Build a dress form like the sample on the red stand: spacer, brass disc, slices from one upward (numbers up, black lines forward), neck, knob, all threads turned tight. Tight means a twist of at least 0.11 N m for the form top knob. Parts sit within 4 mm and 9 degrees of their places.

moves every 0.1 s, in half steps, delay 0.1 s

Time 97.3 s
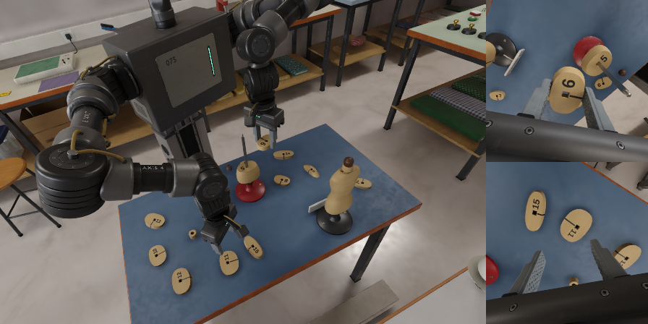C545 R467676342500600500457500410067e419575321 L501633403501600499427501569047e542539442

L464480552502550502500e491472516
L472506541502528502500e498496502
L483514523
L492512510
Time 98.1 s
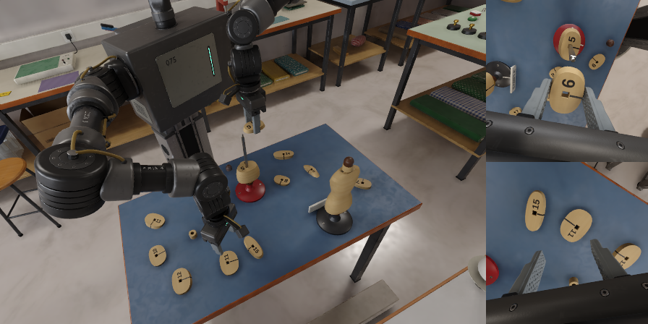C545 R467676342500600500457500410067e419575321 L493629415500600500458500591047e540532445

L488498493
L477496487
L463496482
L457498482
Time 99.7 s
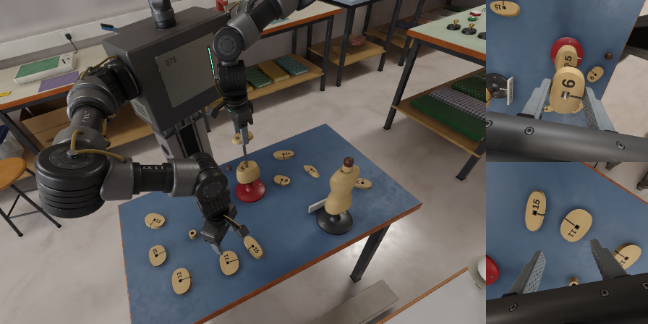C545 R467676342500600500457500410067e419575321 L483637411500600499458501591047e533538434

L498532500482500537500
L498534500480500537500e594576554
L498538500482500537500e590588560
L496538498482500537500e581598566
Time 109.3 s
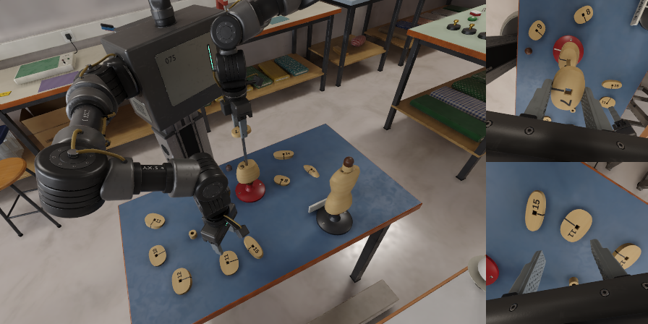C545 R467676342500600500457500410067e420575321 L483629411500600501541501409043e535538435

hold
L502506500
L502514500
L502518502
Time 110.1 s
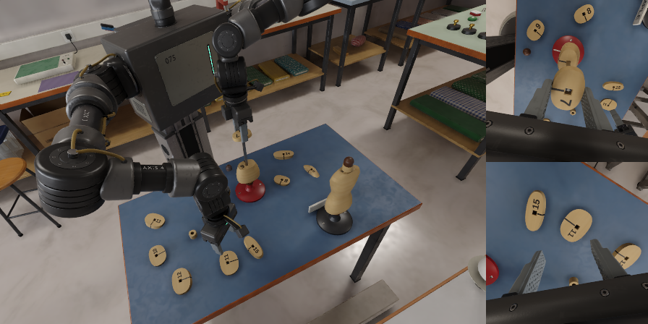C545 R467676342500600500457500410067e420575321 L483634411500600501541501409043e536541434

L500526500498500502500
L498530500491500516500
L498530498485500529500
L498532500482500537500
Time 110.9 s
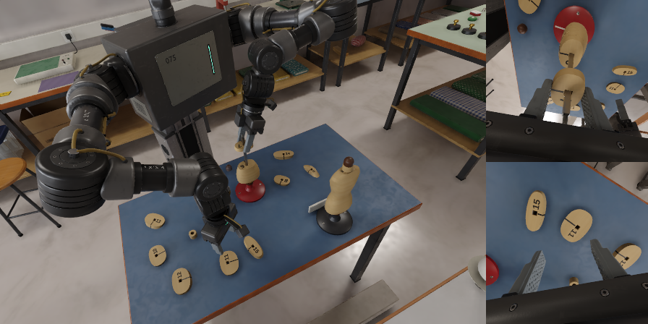C545 R467676342500600500457500410067e420575321 L483645410467593485541500409043e557563445

L496534500482500537500e556598584
L496538500485500533500
L496542498487500527500
L498552500491500516500
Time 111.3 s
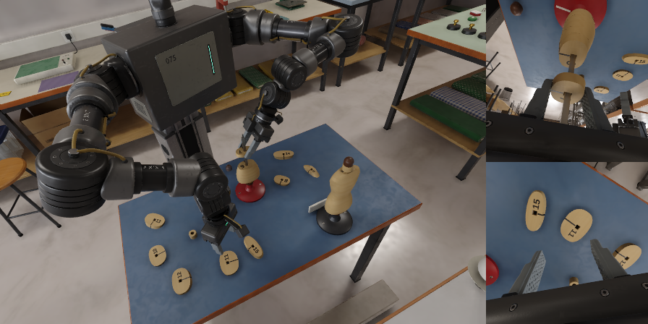C545 R467676342500600500457500410067e420575321 L483653410445580476541500409043e569583461

L498558500
L498550500500500500500
L498536500
L500524500
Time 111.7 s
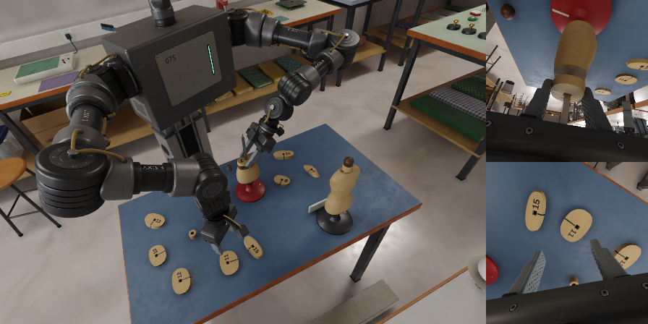C545 R467676342500600500457500410067e420575321 L483663410441577474541500409043e570596467

L500516500500500500515
hold
hold
hold
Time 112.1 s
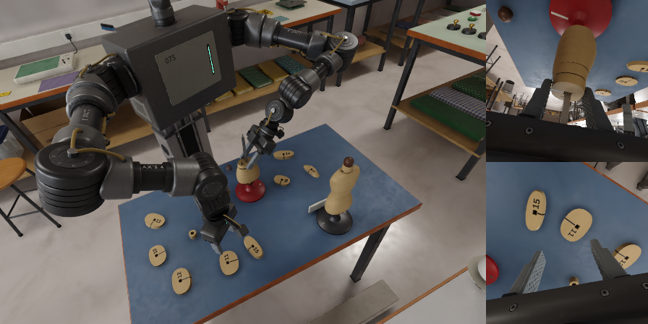C545 R467676342500600500457500410067e420575321 L483665410441576473541500409045e570598468

hold
hold
hold
hold
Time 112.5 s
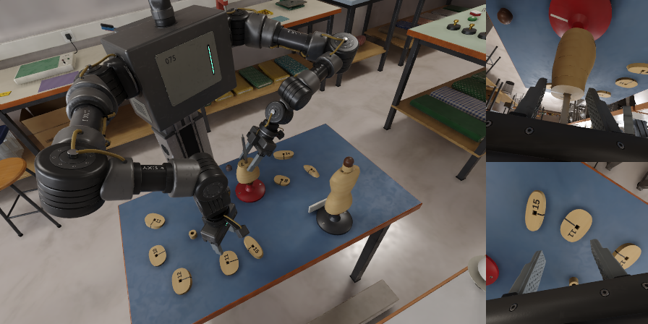C545 R467676342500600500457500410067e420575321 L483666410441577474541500409058e570599468

L506498502
L516496507
L531494513
L547496520
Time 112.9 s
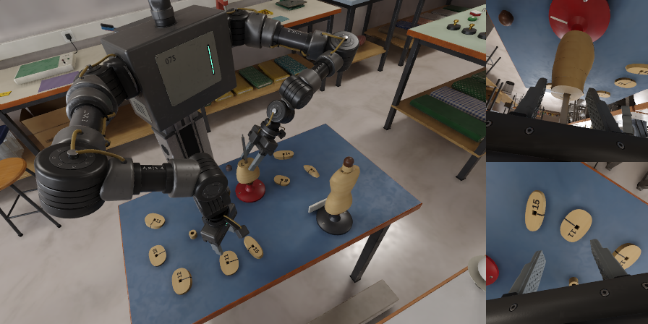C545 R467676342500600500457500410067e420575321 L485665411441577474541500409058e571598469

L563506525502508494500
L575516525507520484500e511462516
L577530521509540468500e496442462
L571540515512556456500
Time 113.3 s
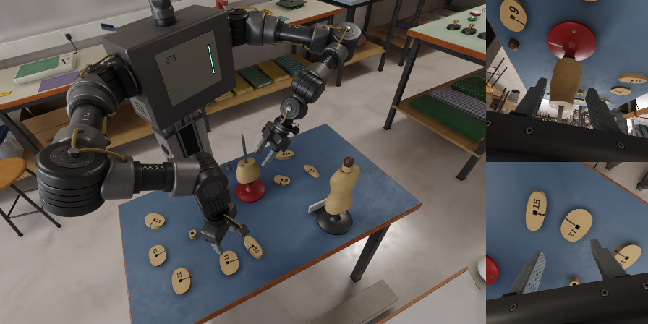C545 R467676342500600500457500410067e420575321 L498667416445581481532500405058e574594476

L566552511510564446500
L562558511504566444500
L554566510496568444500
L544570508490566448500
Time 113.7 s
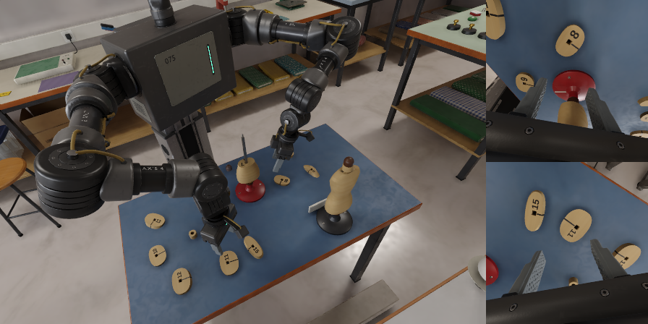C545 R467676342500600500457500410067e420575321 L511678418474596503488500401058e568584459

L530564505490550460500
L518552501491532472500
L508538500495516486500
L502524500
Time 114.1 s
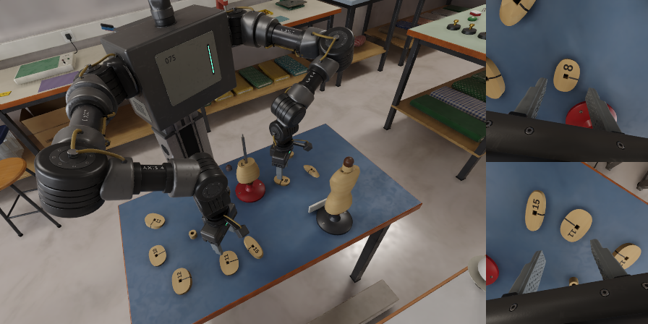C545 R467676342500600500457500410067e420575321 L517690419499600501458500409058e561588448

hold
hold
hold
hold
hold
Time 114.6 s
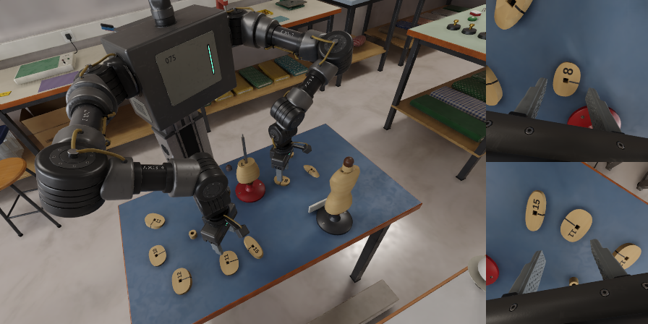C545 R467676342500600500457500410067e420575321 L517692419500600500457500410058e560590447

L500520500e494508494
L500538502e492520494
L500546502e490534496
L500542500e492536500
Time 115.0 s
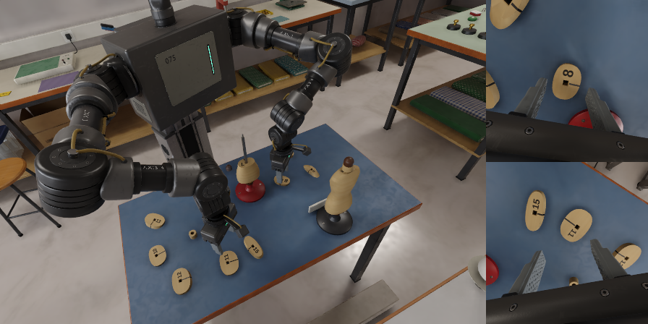C545 R467676342500600500457500410067e420575321 L517696419500600500457500410058e559592446

L500534500
L500524500
hold
hold
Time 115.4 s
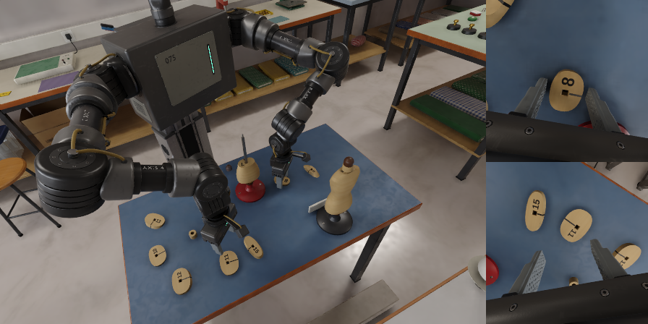C545 R467676342500600500457500410067e420575321 L517703419500600500457500410058e558598447

L500500500
hold
hold
L500500500500500498482
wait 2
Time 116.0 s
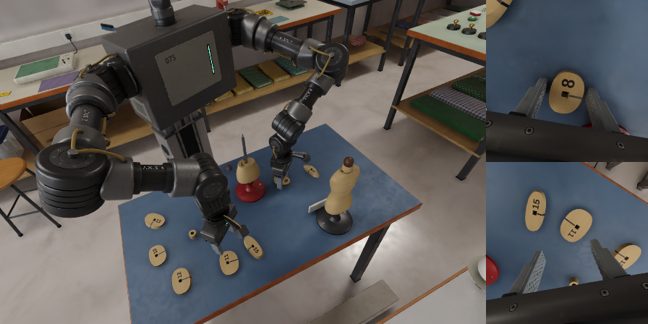C545 R467676342500600500457500410067e420575321 L517703419500600500457500410058e558598446

hold
hold
hold
L500494502
L500484502
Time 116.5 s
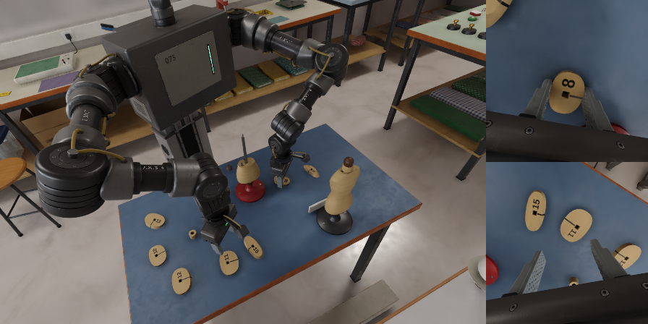C545 R467676342500600500457500410067e420575321 L517703419501600500457500410044e558598446

L500466500500506500500
L498446498500516500500
L496424498500536502500
L494406500500560500500
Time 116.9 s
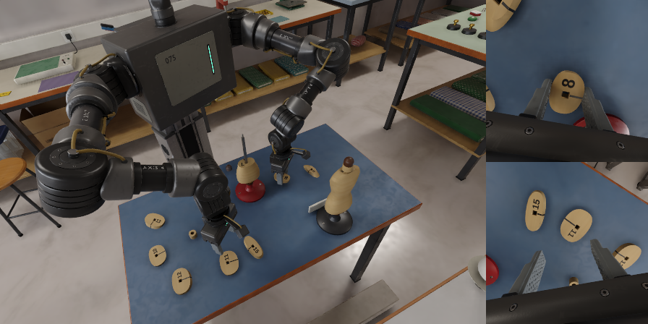C545 R467676342500600500457500410067e420575321 L517697419501600500453500412044e559593446

L490396498500578500500
L486392497502584500500e492400492
L484392495502584500500e486396493
L480394495502582500500e480400495
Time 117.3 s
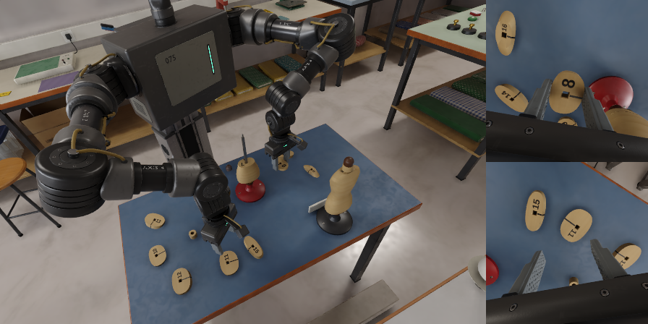C545 R467676342500600500457500410067e420575321 L515679418500600499421500439044e559575445

L474394493500584500500e480404501
L470398493500582500500e476410503
L466398493502584500500e470410503
L462400490502582500500e466414505
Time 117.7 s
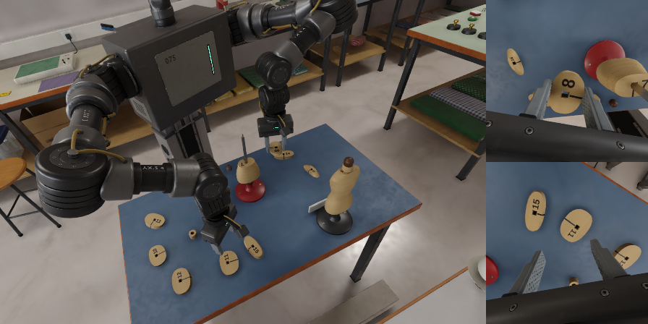C545 R467676342500600500457500410067e420575321 L510655417501600499400501501044e555555445

L454404488502582500500e464416504
L447406486500584502500
L439416483500582502500
L429432481500582500500
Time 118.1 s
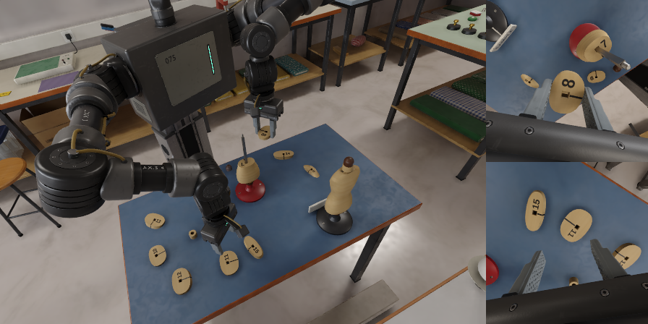C545 R467676342500600500457500410067e420575321 L501635415500600499418501557044e547538446

L427460481502572500500
L433494483502550500500
L452516488500526500500
L472520493
